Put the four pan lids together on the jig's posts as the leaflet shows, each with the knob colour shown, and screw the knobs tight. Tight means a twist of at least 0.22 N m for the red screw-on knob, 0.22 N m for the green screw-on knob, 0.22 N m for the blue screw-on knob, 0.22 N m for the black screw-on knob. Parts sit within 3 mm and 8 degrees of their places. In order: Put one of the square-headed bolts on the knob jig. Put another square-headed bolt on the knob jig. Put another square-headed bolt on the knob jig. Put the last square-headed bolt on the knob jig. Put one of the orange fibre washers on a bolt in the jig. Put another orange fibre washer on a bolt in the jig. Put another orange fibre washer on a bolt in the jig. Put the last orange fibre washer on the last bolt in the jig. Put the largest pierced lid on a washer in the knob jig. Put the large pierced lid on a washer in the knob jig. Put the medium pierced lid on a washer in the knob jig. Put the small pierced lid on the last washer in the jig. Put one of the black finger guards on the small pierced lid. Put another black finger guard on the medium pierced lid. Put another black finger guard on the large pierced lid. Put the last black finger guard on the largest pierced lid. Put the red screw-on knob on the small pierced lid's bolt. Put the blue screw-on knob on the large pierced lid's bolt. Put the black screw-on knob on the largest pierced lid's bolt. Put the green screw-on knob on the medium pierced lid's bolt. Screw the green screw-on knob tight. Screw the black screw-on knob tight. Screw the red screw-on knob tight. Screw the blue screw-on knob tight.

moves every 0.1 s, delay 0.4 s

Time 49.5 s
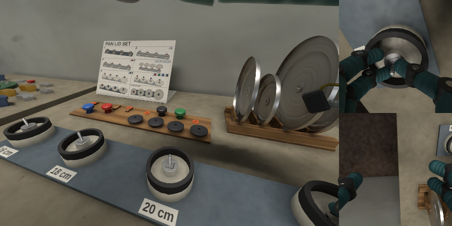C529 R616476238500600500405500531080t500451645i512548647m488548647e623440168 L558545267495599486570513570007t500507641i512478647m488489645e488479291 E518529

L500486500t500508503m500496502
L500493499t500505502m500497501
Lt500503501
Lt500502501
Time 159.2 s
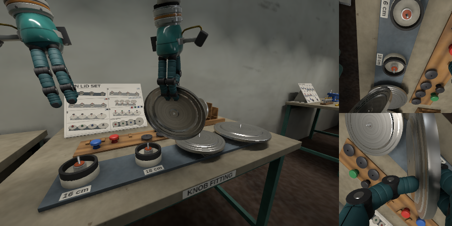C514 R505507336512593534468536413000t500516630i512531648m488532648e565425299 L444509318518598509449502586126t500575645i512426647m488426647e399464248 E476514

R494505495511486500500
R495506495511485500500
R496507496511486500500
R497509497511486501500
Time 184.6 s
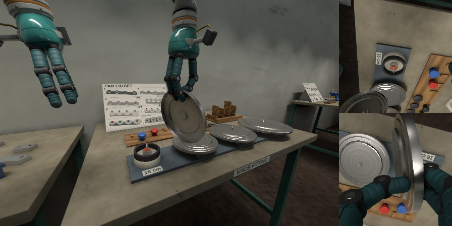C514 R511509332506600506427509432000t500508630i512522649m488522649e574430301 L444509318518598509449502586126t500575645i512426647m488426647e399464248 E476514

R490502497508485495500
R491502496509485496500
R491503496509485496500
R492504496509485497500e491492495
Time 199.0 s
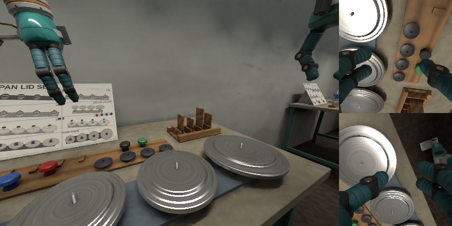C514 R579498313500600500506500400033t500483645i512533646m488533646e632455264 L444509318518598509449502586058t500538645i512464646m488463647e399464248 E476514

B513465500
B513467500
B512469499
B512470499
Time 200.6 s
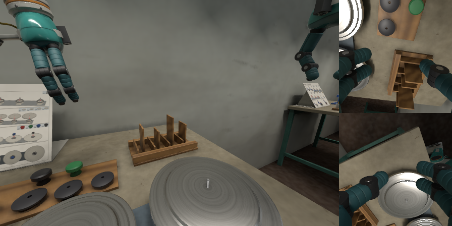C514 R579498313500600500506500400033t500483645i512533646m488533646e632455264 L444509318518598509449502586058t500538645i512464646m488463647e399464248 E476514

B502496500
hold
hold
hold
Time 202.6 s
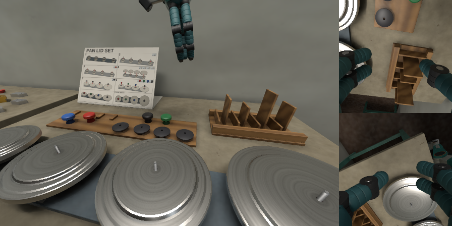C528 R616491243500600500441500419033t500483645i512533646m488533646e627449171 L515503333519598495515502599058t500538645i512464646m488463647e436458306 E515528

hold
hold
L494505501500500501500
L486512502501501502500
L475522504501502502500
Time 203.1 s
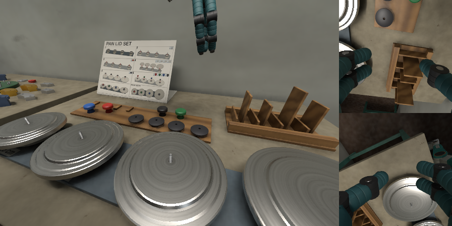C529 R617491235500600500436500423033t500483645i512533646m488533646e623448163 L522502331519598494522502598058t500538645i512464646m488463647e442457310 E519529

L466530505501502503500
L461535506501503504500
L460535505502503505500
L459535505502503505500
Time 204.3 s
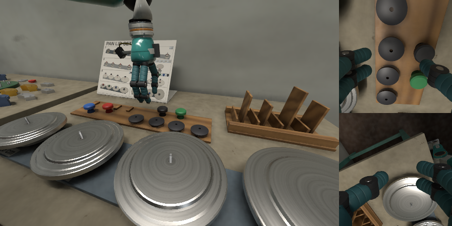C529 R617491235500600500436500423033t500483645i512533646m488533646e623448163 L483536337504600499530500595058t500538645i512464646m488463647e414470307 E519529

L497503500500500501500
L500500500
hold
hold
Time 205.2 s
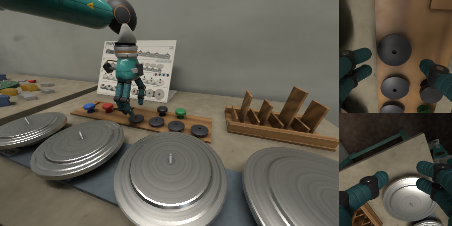C529 R617491235500600500436500423033t500483645i512533646m488533646e623448163 L472546339500600500533500594058t500538645i512464646m488463647e407473304 E519529

L500514500
L500507500
hold
hold
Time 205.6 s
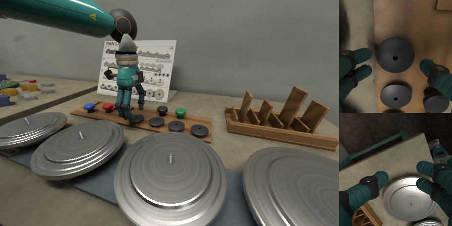C529 R617491235500600500436500423033t500483645i512533646m488533646e623448163 L472552339500600500533500594058t500538645i512464646m488463647e407476304 E519529

hold
Lt500492500i500505500m500505500
Lt500490500
Lt500495500i500505500m500505500
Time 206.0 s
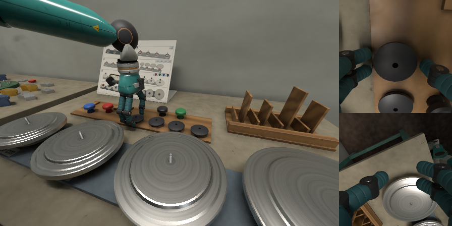C529 R617491235500600500436500423033t500483645i512533646m488533646e623448163 L472556339500600500533500594058t500538645i512464646m488463647e408478304 E519529

Li500501500m500505500
Lt500498500i500502500m500502500
Lt500493499i500504499m500504499
Lt500489498i500507499m500506499
Lt500489498i500508499m500507499
Lt500489498i500508499m500508499
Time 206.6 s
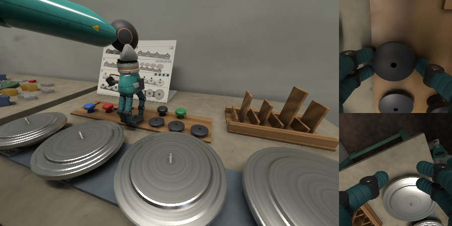C529 R617491235500600500436500423033t500483645i512533646m488533646e623448163 L472556339500600500533500594049t500533645i512467647m488467647e408478304 E519529

hold
Lm500508498
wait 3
L500497500
L500491500
L498480500
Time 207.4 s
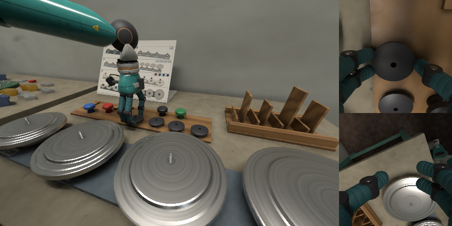C529 R617491235500600500436500423033t500483645i512533646m488533646e623448163 L472556339500600500533500594046t500531646i512467646m488468647e408478304 E519529

L493469498500501500500
L484464493500504500500
L473467488500506500500
L464475484500507500500e466476481
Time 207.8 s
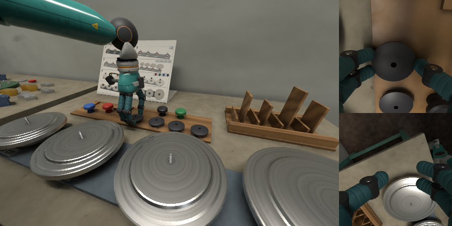C529 R617491235500600500436500423033t500483645i512533646m488533646e623448163 L472554339500600500533500594046t500531646i512467646m488468646e407477304 E519529

L457486481499508500500
L456494481499509500500
L456498481500509500500
L455500481500509500500
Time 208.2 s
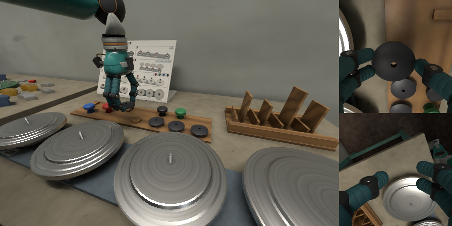C529 R617491235500600500436500423033t500483645i512533646m488533646e623448163 L465540336500600501538499593046t500531646i512467646m488468646e399469301 E519529

L455500481499509501500
L454500480499510501500
L455500480500510500500
L456501481500509500500
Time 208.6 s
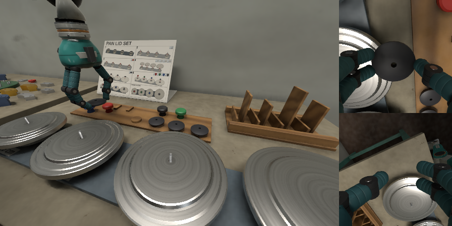C529 R617491235500600500436500423033t500483645i512533646m488533646e623448163 L445536328500600501549499587046t500531646i512467646m488468646e383461289 E519529

L459504483499508500500
L466506486499506500500
L477506490500504500500
L488505495500503501500
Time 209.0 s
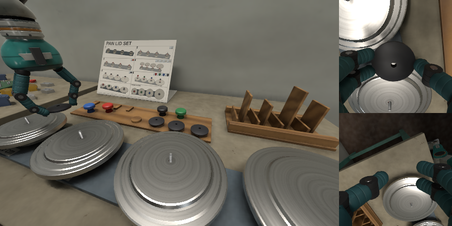C529 R617491235500600500436500423033t500483645i512533646m488533646e623448163 L425536319500600501562499579046t500531646i512467646m488468646e371452273 E519529

hold
L499501500
hold
hold
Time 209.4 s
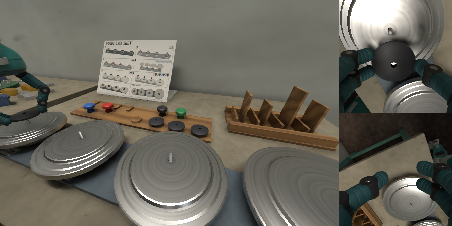C529 R617491235500600500436500423033t500483645i512533646m488533646e623448163 L411538313501600500569500573046t500531646i512467646m488468646e367445262 E519529

L499500501
L498500503501500500500
L497501504
L496501504501500500500
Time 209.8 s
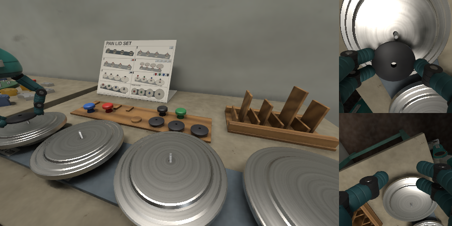C529 R617491235500600500436500423033t500483645i512533646m488533646e623448163 L409539313500600500570500572046t500531646i512467646m488468646e367445262 E519529

L496501503
L495501504501500500500
L496501504
L496501504501500499500
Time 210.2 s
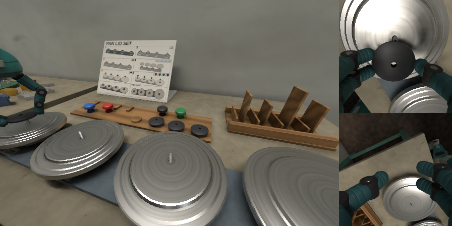C529 R617491235500600500436500423033t500483645i512533646m488533646e623448163 L408539314500600501570500572046t500531646i512467646m488468646e367445262 E519529

L497502504502500499500
L496501503
L496501503
L496501504501500500500
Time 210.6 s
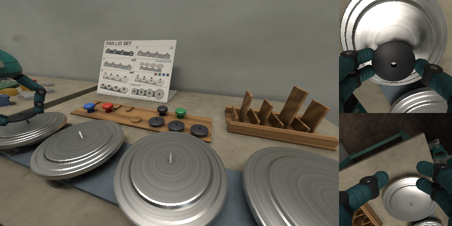C529 R617491235500600500436500423033t500483645i512533646m488533646e623448163 L406539316500600502570498572046t500531646i512467646m488468646e367445262 E519529

L497503503
L498504501
L500505500
L500506500
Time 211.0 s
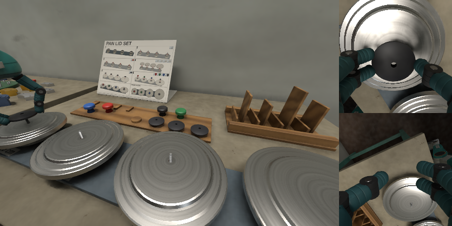C529 R617491235500600500436500423033t500483645i512533646m488533646e623448163 L405540318501600504570497572046t500531646i512467646m488468646e367445261 E519529

L500506500
L500505500
L500505500
hold
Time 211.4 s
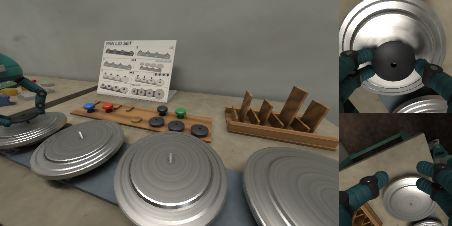C529 R617491235500600500436500423033t500483645i512533646m488533646e623448163 L404542318501600504570496571046t500531646i512467646m488468646e367445262 E519529

L500501500
L500500500
hold
hold
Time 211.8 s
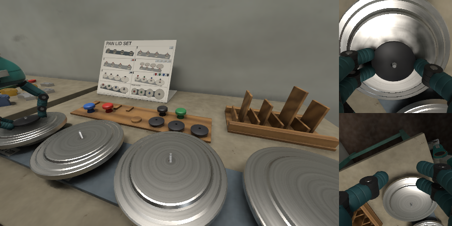C529 R617491235500600500436500423033t500483645i512533646m488533646e623448163 L404544318501600504570496571046t500531646i512467646m488468646e367446263 E519529

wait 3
Lt500494499i500505500m500504500
L500500501t500499500i500501500m500501500
Lt500501500i500499500m500499500
Lt500503500i500497500m500497500
Lt500503500i500496500m500496500
Lt500504500i500496500m500495500
Li500498500
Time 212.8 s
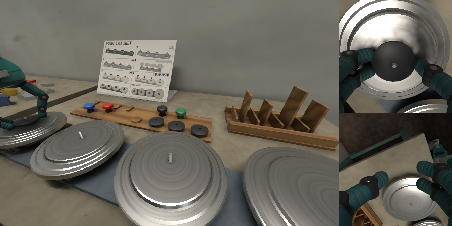C529 R617491235500600500436500423033t500483645i512533646m488533646e623448163 L404544318501600504570496571047t500532646i512467647m488468647e367447263 E519529

Lm500496500
Lm500497500
Lm500497500
hold
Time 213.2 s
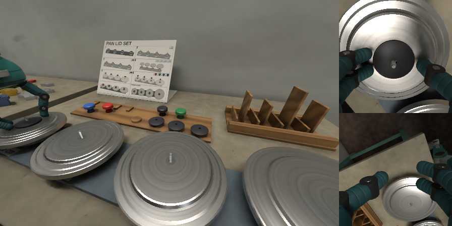C529 R617491235500600500436500423033t500483645i512533646m488533646e623448163 L404544318501600504570496571054t500535646i512464647m488465646e367447263 E519529

hold
L500497500m500499500
L500490500
L503482500t500502500m500502500
L509478501
L520481504500501500500t500501500
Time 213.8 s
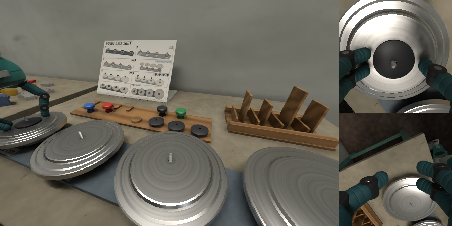C529 R617491235500600500436500423033t500483645i512533646m488533646e623448163 L404544318501600504570496571058t500537646i512463647m488461646e367447263 E519529

L534490507499502500500
L546497509499503500500
L551500510499503500500
L553500510499503500500
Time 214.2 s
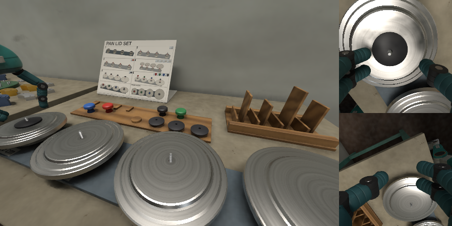C529 R617491235500600500436500423033t500483645i512533646m488533646e623448163 L407536319501600505570496571058t500538646i512463647m488462646e367444261 E519529

L553500510499503500500
L553500511500503500500e529521539
L552500510500503500500
L552500510499503500500
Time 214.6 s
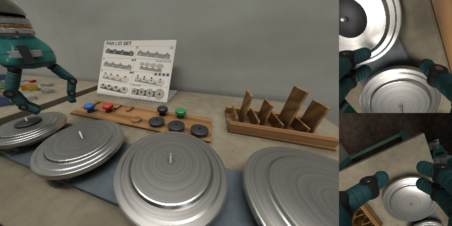C529 R617491235500600500436500423033t500483645i512533646m488533646e623448163 L427535322501600503573497568058t500538646i512463647m488462646e371452272 E519529

L553500510499503500500
L553502510500503500500
L553506510500503500500
L550513510499503500500
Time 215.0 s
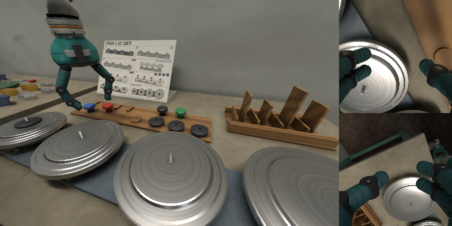C529 R617491235500600500436500423033t500483645i512533646m488533646e623448163 L450534326501600502576498565058t500538646i512463647m488462646e383462289 E519529

L547521509499503500500
L540523507500502500500
L528519506501502500500
L516512504
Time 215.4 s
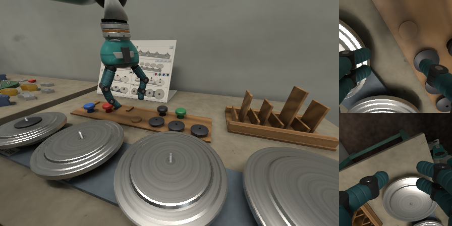C529 R617491235500600500436500423033t500483645i512533646m488533646e623448163 L474536331500600501579499561058t500538646i512463647m488462646e401470302 E519529

L506505501
L501501500500500499500
hold
hold
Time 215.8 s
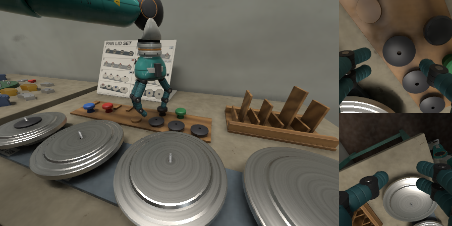C529 R617491235500600500436500423033t500483645i512533646m488533646e623448163 L489545333499600500581500559058t500538646i512463647m488462646e418477308 E519529

L500503500
L500507500
L500515500e502504500
L500521501
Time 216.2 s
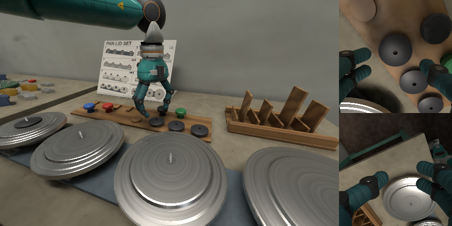C529 R617491235500600500436500423033t500483645i512533646m488533646e623448163 L490546334500600500581500558058t500538646i512463647m488462646e420478308 E519529

L500519501
L499514500
L500507500
L500502500
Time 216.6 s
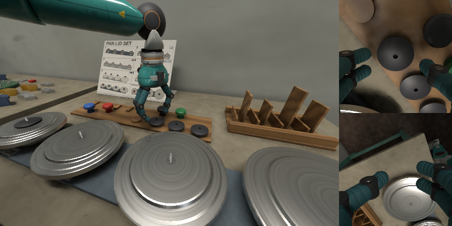C529 R617491235500600500436500423033t500483645i512533646m488533646e623448163 L490550334500600500581500558058t500538646i512463647m488462646e420479308 E519529

L500500500
hold
Lt500496500i500504500m500504501
Lt500495500i500505500m500511501
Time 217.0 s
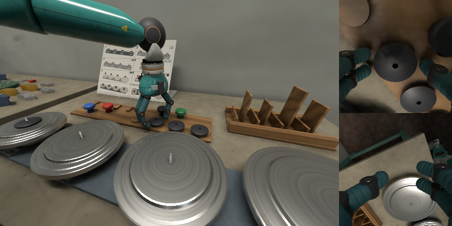C529 R617491235500600500436500423033t500483645i512533646m488533646e623448163 L490556334500600500581500558058t500538646i512463647m488462646e421482308 E519529

Lt500495500i500505500m500510500
Lt500494500i500505500m500506500
Lt500499500i500505500m500500499
Lt500498499i500501499m500502499
Lt500495499i500503499m500506499
Lt500490498i500505499m500509499
Lt500488498i500507499m500509499
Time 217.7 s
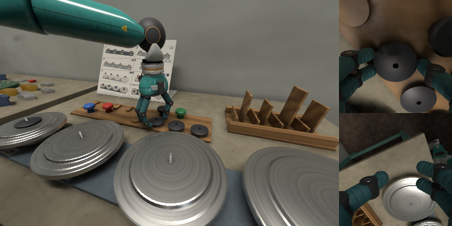C529 R617491235500600500436500423033t500483645i512533646m488533646e623448163 L490556334500600500581500558048t500534646i512468647m488469647e421482308 E519529

Lm500509498
Li500508499
Lm500510498
Lt500489497
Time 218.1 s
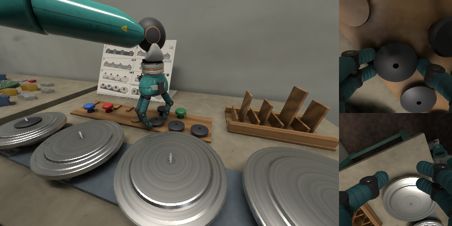C529 R617491235500600500436500423033t500483645i512533646m488533646e623448163 L490555334500600500581500558047t500534646i512469646m488470647e421482308 E519529

hold
L500499500
L500494500
L500487499
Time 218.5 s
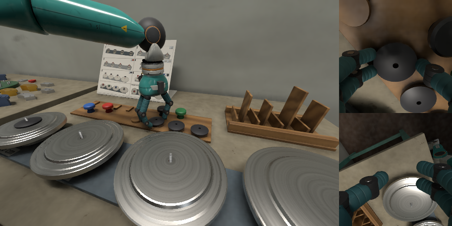C529 R617491235500600500436500423033t500483645i512533646m488533646e623448163 L490555334500600500581500558046t500533646i512469647m488470647e421482308 E519529

L497476496500501500500
L492467492500502500500
L485465485500505500500
L477470477500508500500
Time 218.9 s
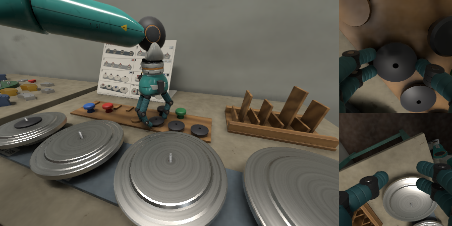C529 R617491235500600500436500423033t500483645i512533646m488533646e623448163 L490554334500600500581500558046t500533645i512469647m488470647e420481308 E519529

L471480471499509500500
L468489467499510501500
L467497465499511501500
L467499466499511500500
